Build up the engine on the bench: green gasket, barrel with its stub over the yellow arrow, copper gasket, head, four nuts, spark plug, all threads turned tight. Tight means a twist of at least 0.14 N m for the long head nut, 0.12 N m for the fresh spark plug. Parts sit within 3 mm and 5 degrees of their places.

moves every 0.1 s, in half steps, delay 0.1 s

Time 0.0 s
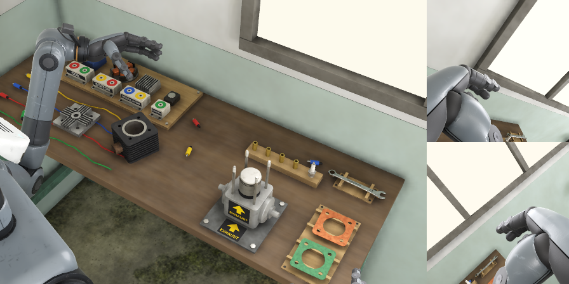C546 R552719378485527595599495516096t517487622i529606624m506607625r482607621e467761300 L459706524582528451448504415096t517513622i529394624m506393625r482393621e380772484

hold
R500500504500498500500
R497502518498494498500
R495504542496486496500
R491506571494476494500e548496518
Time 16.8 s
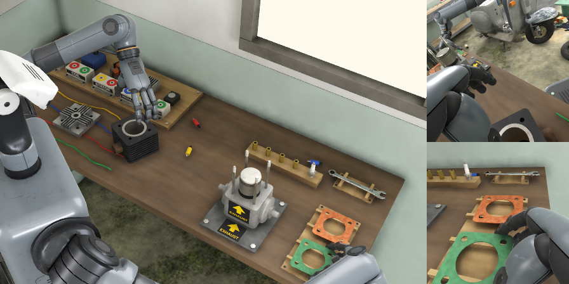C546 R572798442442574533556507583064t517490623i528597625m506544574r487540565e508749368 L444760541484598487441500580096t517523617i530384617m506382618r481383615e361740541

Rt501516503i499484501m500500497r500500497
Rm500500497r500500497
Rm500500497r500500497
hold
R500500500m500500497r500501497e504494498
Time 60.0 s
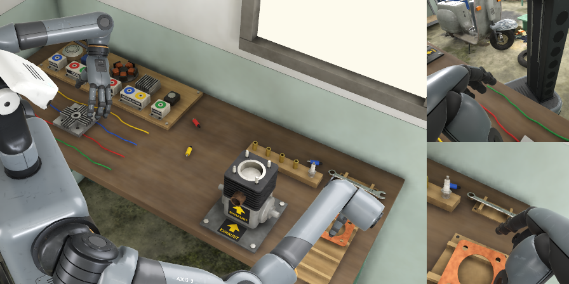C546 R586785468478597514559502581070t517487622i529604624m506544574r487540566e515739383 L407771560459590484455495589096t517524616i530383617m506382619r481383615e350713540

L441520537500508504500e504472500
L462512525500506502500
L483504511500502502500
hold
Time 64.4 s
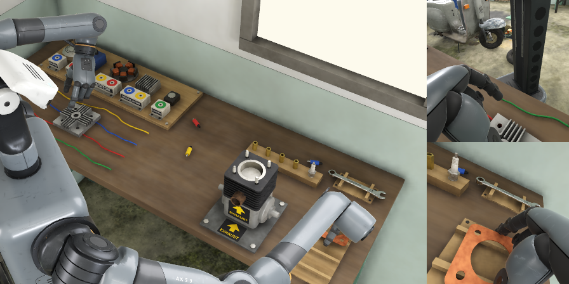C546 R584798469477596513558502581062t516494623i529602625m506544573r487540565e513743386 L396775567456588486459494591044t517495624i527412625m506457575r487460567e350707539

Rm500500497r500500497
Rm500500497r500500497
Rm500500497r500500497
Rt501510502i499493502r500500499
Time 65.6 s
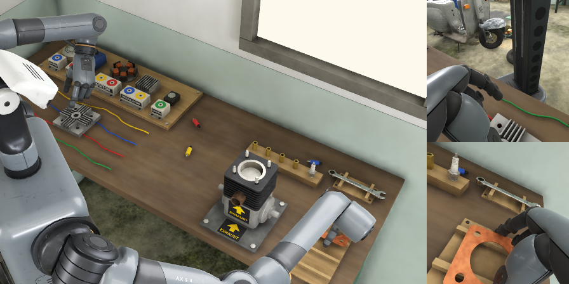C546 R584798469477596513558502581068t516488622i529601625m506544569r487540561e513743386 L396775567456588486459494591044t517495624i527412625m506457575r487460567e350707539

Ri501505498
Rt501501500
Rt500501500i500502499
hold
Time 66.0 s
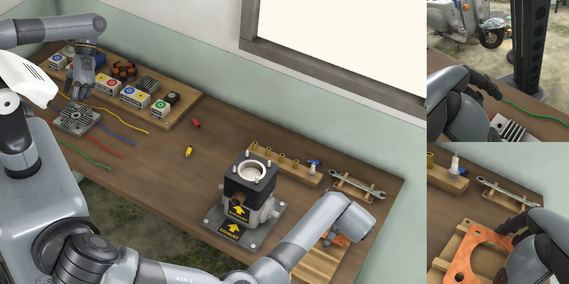C546 R584798469477596513558502581068t517488622i529602625m506544569r487540561e513743386 L396775567456588486459494591044t517495624i527412625m506457575r487460567e350707539

Ri500503499
hold
Ri501504498
Ri500502499
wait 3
Ri501504499
hold
Ri501505498
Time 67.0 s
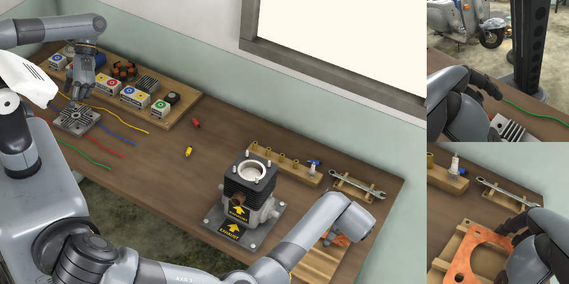C546 R584798469477596513558502581068t516488622i529603625m506544569r487540561e513743386 L396775567456588486459494591044t517495624i527412625m506457575r487460567e350707539

Ri500502499
Ri500501500
hold
hold
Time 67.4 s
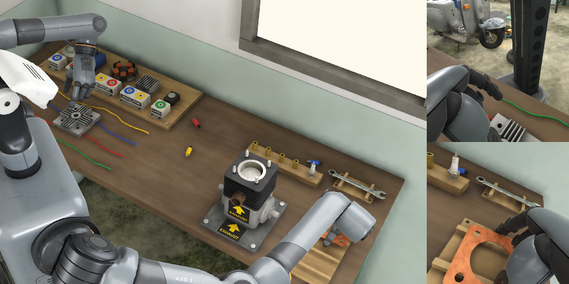C546 R584798469477596513558502581069t516488622i529604624m506544569r487540561e513743386 L396775567456588486459494591044t517495624i527412625m506457575r487460567e350707539

hold
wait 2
Rt500511502i499492501m500500506r500500505
hold
Rt500504501i499493500r500500504
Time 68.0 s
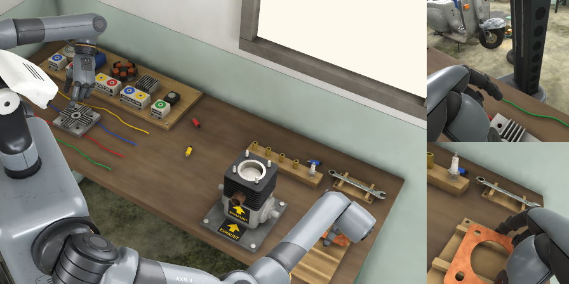C546 R584798469477596513558502581063t516493623i529601625m506543572r487540564e513743386 L396775567456588486459494591044t517495624i527412625m506457575r487460567e350707539

Rt501506502i500495502m500500501
Rt501511502i500491503m500500497r500500498
Rt501516503i499487503r500500497
Rt501515502m500500497r500500497
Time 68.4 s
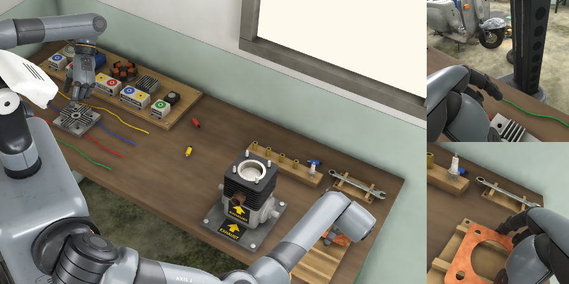C546 R584798469477596513558502581062t516494623i528600625m506544573r487540565e513743386 L396775567456588486459494591044t517495624i527412625m506457575r487460567e350707539

Rm500500497r500500497
Ri499487502m500500497r500500497
Rm500500497r500500497
hold
R500500500m500500497r500501497
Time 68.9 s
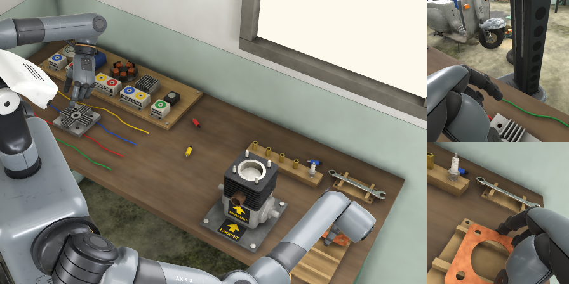C546 R584798469477596513558502581061t516494623i528600625m506544569r487540561e513743386 L396775567456588486459494591044t517495624i527412625m506457575r487460567e350707539

R500496500
R500490500m500500497r500501498
R500486500
R500488500m500501498r500501499
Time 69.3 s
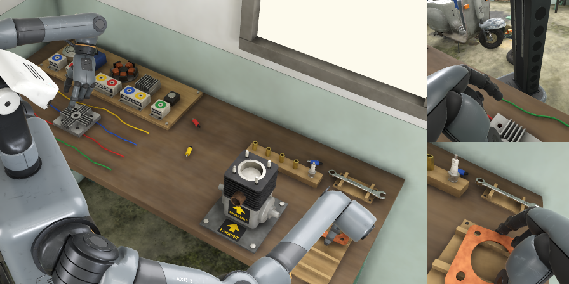C546 R584797469477596513558503581061t516494623i528600625m506544566r487541558e513743386 L396775567455588486459494591044t517495624i527412625m506457575r487460567e350707539

hold
hold
R500498500
hold
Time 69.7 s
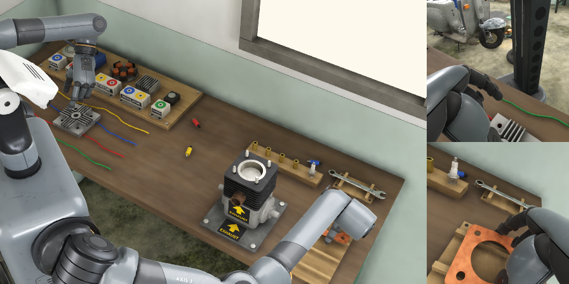C546 R584796469477596513558502581061t516494623i528600625m506545564r487542557e513743386 L396775567456588486459494591044t517495624i527412625m506457575r487460567e350707539

R498492500
R496480500
R484460499e506488471
R464436497500502500500
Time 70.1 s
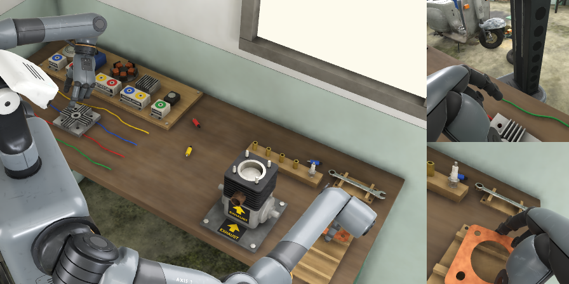C546 R583793469477597513558502581061t516494623i528600625m506545564r487542557e513742385 L396775567455588486459494591044t517495624i527412625m506457575r487460567e350707539

R450422496
R441416495500502502500
R440414497500504502500
R440416497500504502500
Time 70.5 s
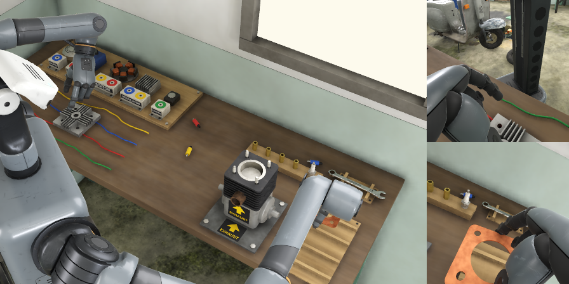C546 R572775467478597513560503580061t516494623i528600625m506545564r487542557e513740372 L396775567456588486459494591044t517495624i527412625m506457575r487460567e350707539

R442414497
R441416495500502502500
R448424496500504502500
R460440497
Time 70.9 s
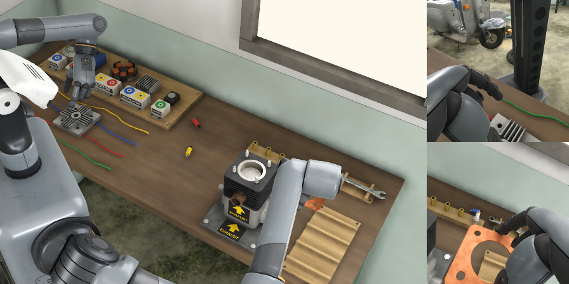C546 R560757466479597514562502578061t516494623i528600625m506545564r487542557e513735364 L396775567455588486459494591044t517495624i527412625m506457575r487460567e350707539

R476464498
R492486501
R500496500
hold
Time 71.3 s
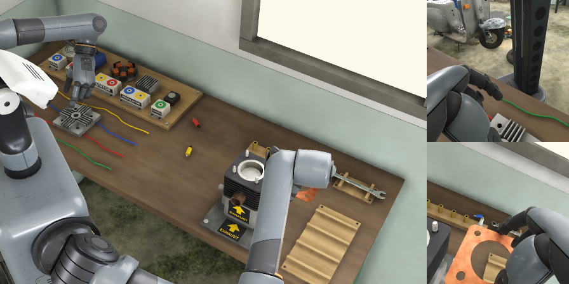C546 R555750466479597514563503578061t516494623i528600625m506545564r487542557e513733362 L396775567456588486459494591044t517495624i527412625m506457575r487460567e350707539

hold
R485500509502500502500
R466500521e500500500
R446500532
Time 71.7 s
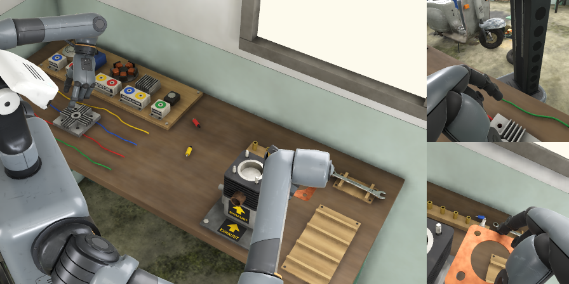C546 R554750467478596514563503578061t516494623i528600625m506545564r487542557e513733362 L396775567455588486459494591044t517495624i527412625m506457575r487460567e350707539

R431498541t503513502i499487502r500501499
R425500544502500500500
R427500544502500502500
R435504539
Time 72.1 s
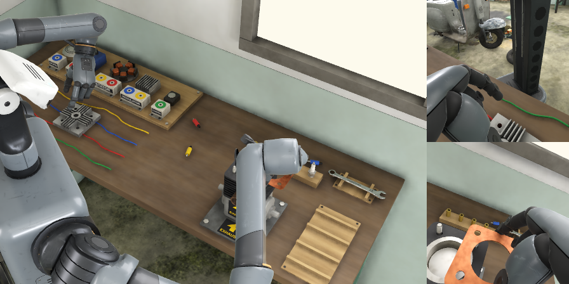C546 R538750476478596515563502578062t517494623i528600625m506545564r486543556e513734365 L396775567456588486459494591044t517495624i527412625m506457575r487460567e350707539

R446504532
R464506521
R479504512
R490502505
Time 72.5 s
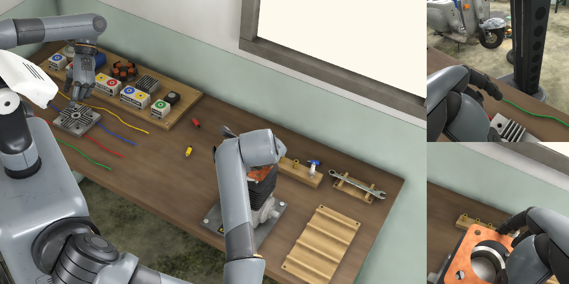C546 R528751482478596515563503578062t517494623i528600625m506545564r486543556e514737370 L396775567456588486459494591044t517495624i527412625m506457575r487460567e350707539

R498500502502500500500
R500500500t500513502
hold
hold
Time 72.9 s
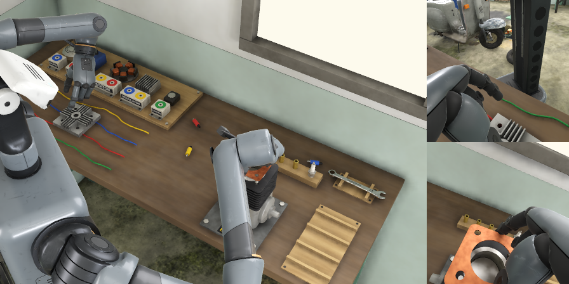C546 R527752482478596516563502578062t516494623i528599625m506545564r486543556e514737370 L396775567456588486459494591044t517495624i527412625m506457575r487460567e350707539

R500502500498498500500
R502506500498496500500
R502506500
R500504498
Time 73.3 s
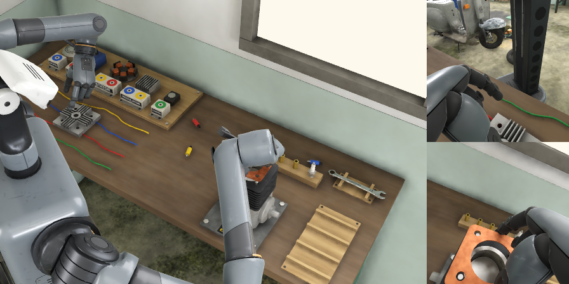C546 R528752482477596514562503579062t516494623i528599625m506545564r486543556e514737370 L396775567456588486459494591044t517495624i527412625m506457575r487460567e350707539

R500504498
R500506500
R500508500
R500506500
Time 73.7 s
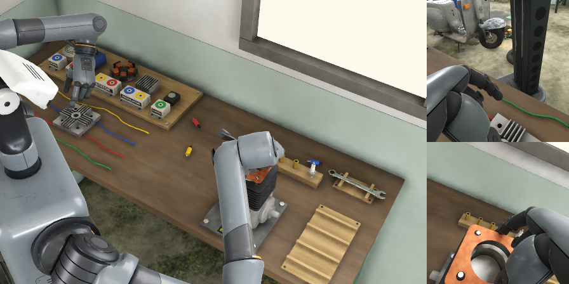C546 R528754482477596514562503579062t516494623i528599625m506545564r486543556e513738370 L396775567456588486459494591044t517495624i527412625m506457575r487460567e350707539

hold
hold
R500504500
R500510500
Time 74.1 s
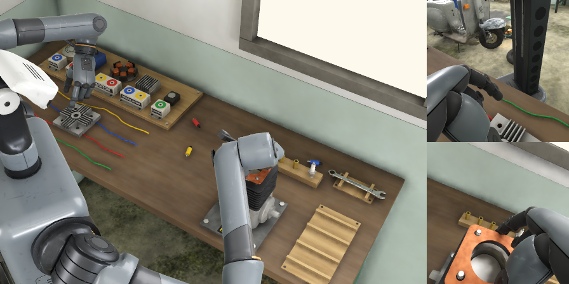C546 R528754482477596515562503579062t516494623i528599625m506545564r486543556e513738370 L396775567456588486459494591044t517495624i527412625m506457575r487460567e350707539

Rt503513502i499487502
R500502498
hold
hold
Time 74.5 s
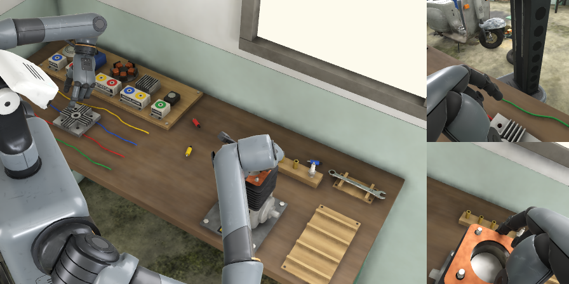C546 R528756482477596514562503579062t517494623i528599625m506545564r486543556e513739369 L396775567456588486459494591044t517495624i527412625m506457575r487460567e350707539

Rt501510502i499490502
Rt500503501i500497501
Rt500499500i500501500
Rt500499500i500501500
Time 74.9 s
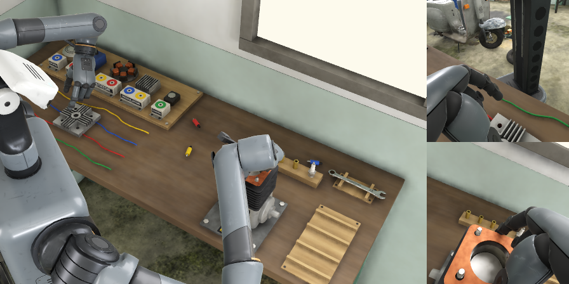C546 R528756482477596514562503579063t517493623i528600625m506545564r486543556e513739369 L396775567456588486459494591044t517495624i527412625m506457575r487460567e350707539

Rt500499500i500501500
Rt500498500i500502500
Rt500495499i500504499m500499505r500498504
Rm500498507r500499505
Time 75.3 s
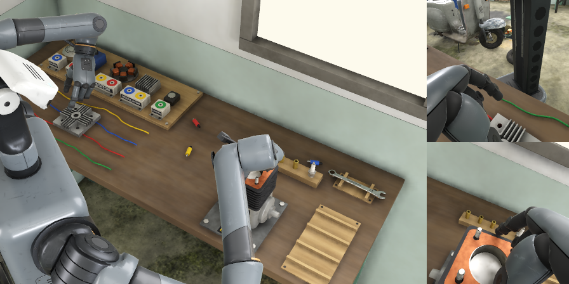C546 R528756482477596515562503579067t516490623i529603625m506545564r486543556e513739369 L396775567456588486459494591044t517495624i527412625m506457575r487460567e350707539

Rm500499507r500499505
Rm500500506r500499506
Rm500501504r500499505
Rr500499504
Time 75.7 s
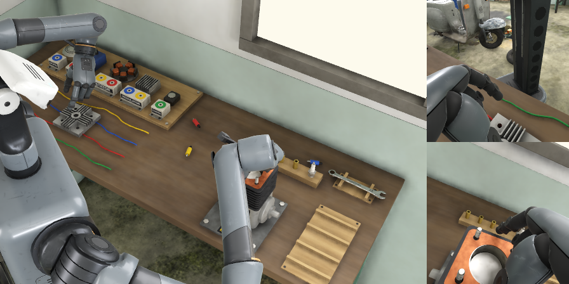C546 R528756482477596514562503579071t516487622i529605624m506543573r487541564e513739369 L396775567456588486459494591044t517495624i527412625m506457575r487460567e350707539

hold
Rm500500501
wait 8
R500498500
R504488498
R511474493
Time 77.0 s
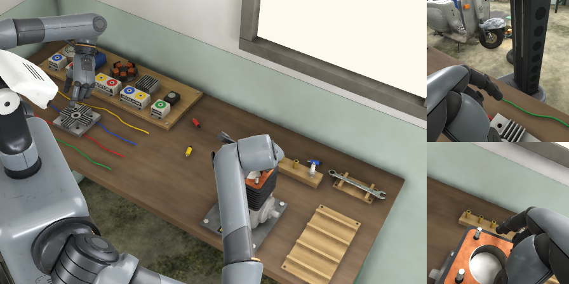C546 R528756482477596514562503579071t516487622i529605624m506544575r487540566e513739369 L396775567456588486459494591044t517495624i527412625m506457575r487460567e350707539

R527460484
R544452473
R557458455
R561466439502500502500
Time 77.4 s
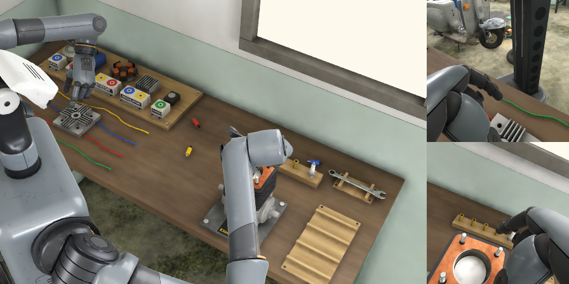C546 R533748479477596515562503579071t516487622i529605624m506544575r487540566e514735368 L396775567456588486459494591044t517495624i527412625m506457575r487460567e350707539

R548472422507498508500 L500498500
R531474409509494511500
R515476405511494513500
R507478403511494515500
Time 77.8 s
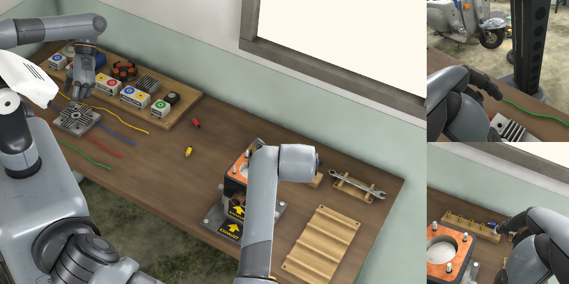C546 R544741463472594518560502580071t516487622i529605624m506544575r487540566e511732356 L396775567456588486459494591044t517495624i527412625m506457575r487460567e350707539

R504480401511494515500
R505480403511494517500
R505480403511492517500
R505482405509492515500
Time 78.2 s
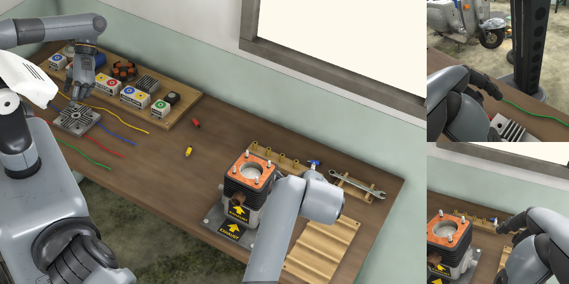C546 R545736441461588526556501583071t516487622i529605624m506544575r487540566e503731341 L396775567456588486459494591044t517495624i527412625m506457575r487460567e350707539

R504486423507494513500
R504490446507496510500
R502494474502498506500
hold
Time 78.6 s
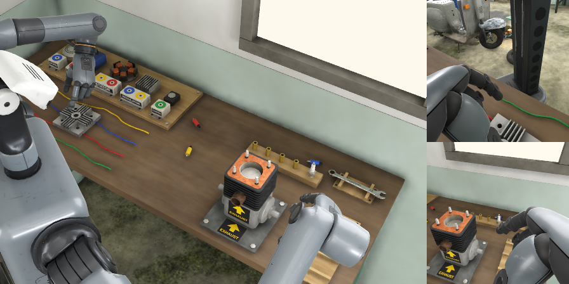C546 R545732424452582530552499585071t516487622i529605624m506544575r487540566e497732334 L396775567456588486459494591044t517495624i527412625m506457575r487460567e350707539

R500500500
hold
hold
hold
hold
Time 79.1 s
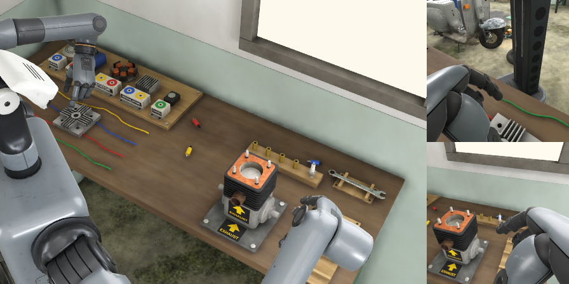C546 R545732423451582530552500586071t516487622i529605624m506544575r487540566e497732334 L396775567456588486459494591044t517495624i527412625m506457575r487460567e350707539

hold
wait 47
L509532509500504500500e519512513
L516562519500508500500e530542522
L515570517500506500500e521558516
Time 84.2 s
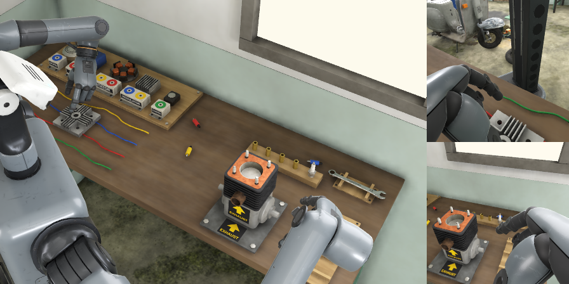C546 R545732423451582530552500586071t516487622i529605624m506544575r487540566e497732334 L397779568455588487461494592044t517495624i527412625m506457575r487460567e352708540

Re500498500 L506566506e511552507
L500540500
hold
hold
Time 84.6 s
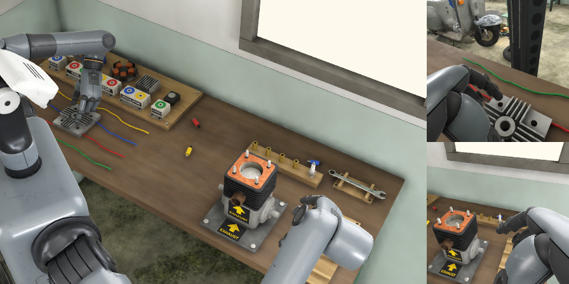C546 R545732423451582530552500586071t516487622i529605624m506544575r487540566e497731334 L398790570455588487462494593044t517495624i527412625m506457575r487460567e355719543

hold
hold
L500500500
hold
L500500498
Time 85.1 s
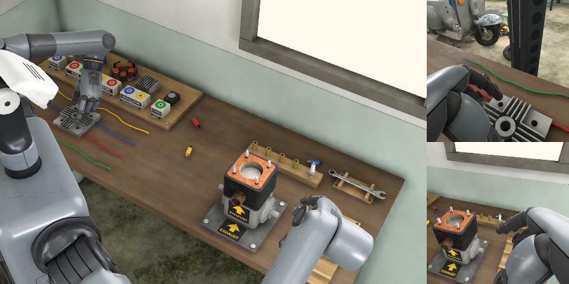C546 R546732423451582530552500586071t516487622i529605624m506544575r487540566e497731334 L398790570455588488463494593044t517495624i527412625m506457575r487460567e355719542

L500504500
L500508500
L498510500
L500510500
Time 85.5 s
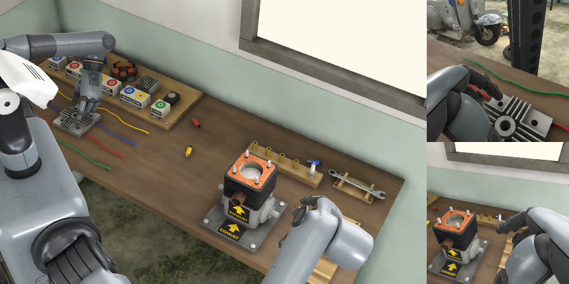C546 R546732423451582530552500586071t516487622i529605624m506544575r487540566e497731334 L398791570455588488462494592044t517495624i527412625m506457575r487460567e355719542

L500510500
L500512500
L500512500
L500512500
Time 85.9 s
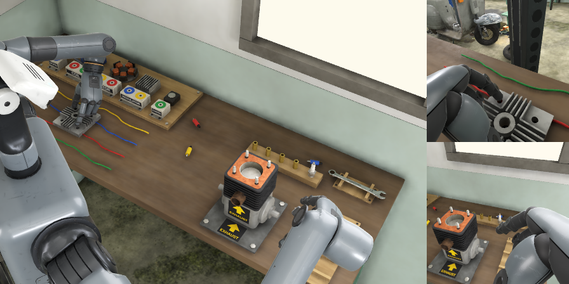C546 R546732423451582530552500586071t516487622i529605624m506544575r487540566e497731334 L398794570455588488462494592044t517495624i527412625m506457575r487460567e355721542

R500500500 L500510500
L500506500
hold
hold
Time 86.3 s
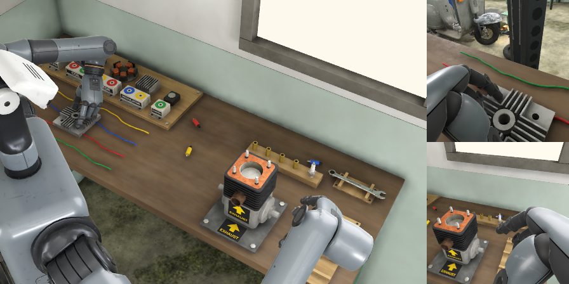C546 R546732423451582530552500586071t516487622i529605624m506544575r487540566e497731334 L398796570455588488462494592044t517495624i527412625m506457575r487460567e356723542

Lt500499500i500502500
Lt500495500i500506500m500500499r500500498
Lt500488500i499512500m500500497r500500497
L500502498t501474498i498524497r500500497
Lt502461492i497535491m500500497r500500497
L498504500t503462492i497535490m500500497r500500497
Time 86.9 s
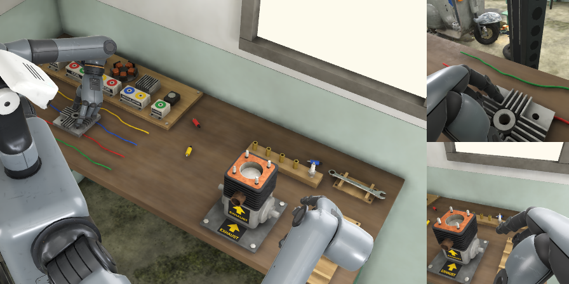C546 R546732423451582530552500586071t516487622i529605624m506544575r487540566e497731334 L398795570455588488463493593037t517491624i527419625m506456572r487460564e356723542

Lm500500497r500500497
Lm500500497r500500497
Lm500500497r500500497
hold
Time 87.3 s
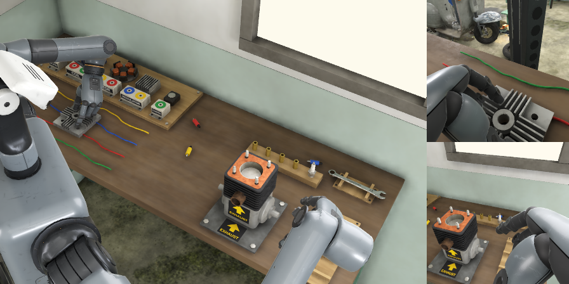C546 R546732423451582530552500586071t516487622i529605624m506544575r487540566e497731334 L398795570455588488463493592032t515488624i526422625m506456569r487460560e356722542

Lm500500497r500499498
hold
hold
L498498500m500499498r500499499
L498486500
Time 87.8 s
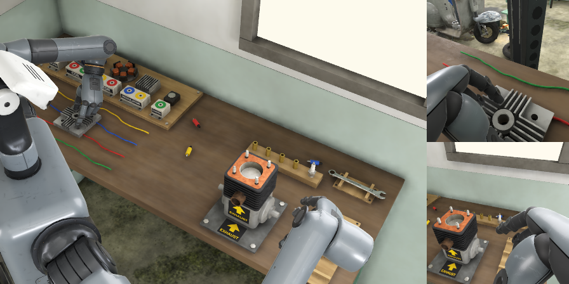C546 R546732423451582530552500586071t516487622i529605624m506544575r487540566e497731334 L398795570455588489463493592032t515488624i526422625m506456565r487459558e356722542

L502456500
L512426497498496500500
L543422489500484500500
L575442478500474500500e515484509
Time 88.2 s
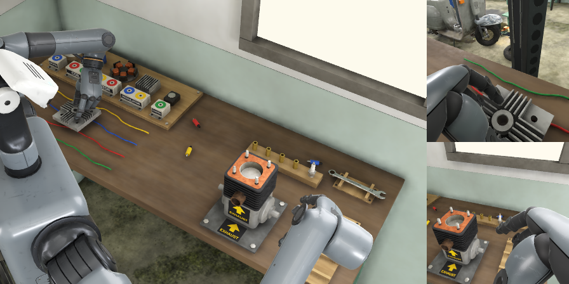C546 R545732424451582529552500586071t516487622i529605624m506544575r487540566e497731334 L399787570455588487461494592031t512486624i526423625m506455563r487458557e355716542

L594466475500466500500t509467492r500499500
L600480474498464500500
L600484472498462500500
L600484470500462500500
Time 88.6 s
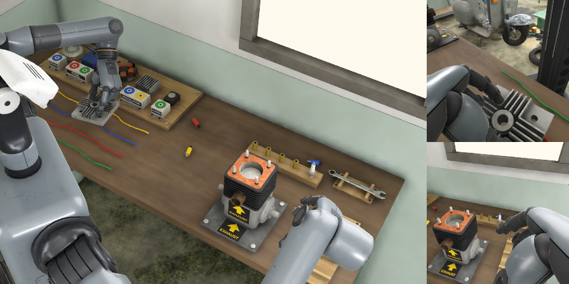C546 R546732423451582530552500586071t516487622i529605624m506544575r487540566e497731334 L418778564459588477441494581031t513486624i526423625m506455563r486457557e358717544

L600484468500462500500
L600484470500462498500
L600484472500462498500
L600484470500462500500
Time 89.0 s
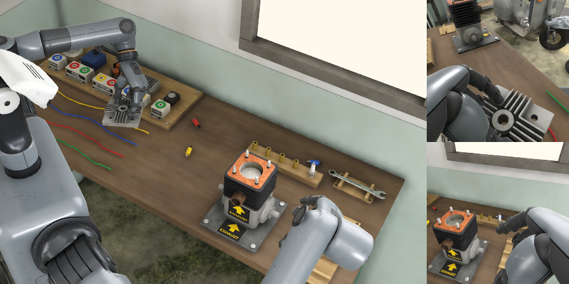C546 R546732423451582530552500586071t516487622i529605624m506544575r487540566e497731334 L440775558467588466421493560031t514486624i526423625m506455563r486457557e363722546

L598480464500462500500
L595474460500462498500e519500507
L591470457500462498500
L589464453502462498500
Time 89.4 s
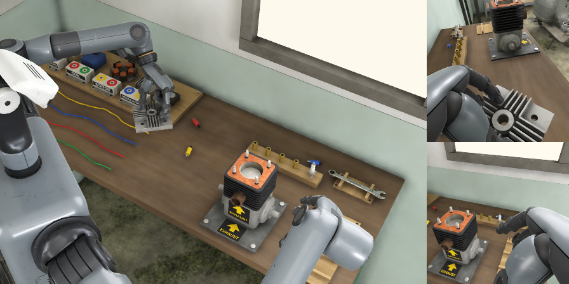C546 R546732423451582530552500586071t516487622i529605624m506544575r487540566e497731334 L462771550477588458407493536031t514486624i526423625m506455563r486457557e369725548

L584458447502464498500
L578454442500464498500t509467492
L571450438500464498500
L567446435500466498500
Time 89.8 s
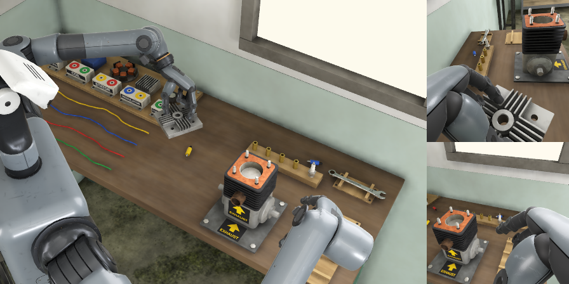C546 R546732423451582530552500586071t516487622i529605624m506544575r487540566e497731334 L480763539490588454401493509031t514486624i526423625m506455563r486457557e373723549

L567444433500466498500
L565444433500466498500
L565444433500466498500
L561444435500468500500
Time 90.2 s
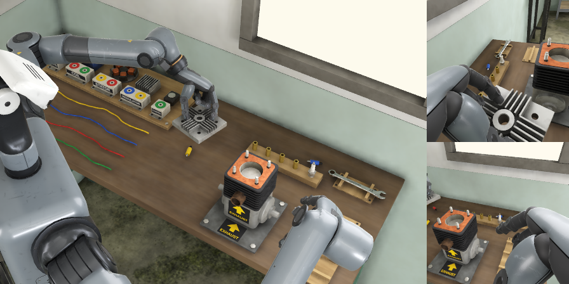C546 R546732423451582530552500586071t516487622i529605624m506544575r487540566e497731334 L495752525502588453402493483031t516486624i526423625m506455563r486457557e381722551

L550454446500474498500
L535466461500482498500
L517482481
L504492496
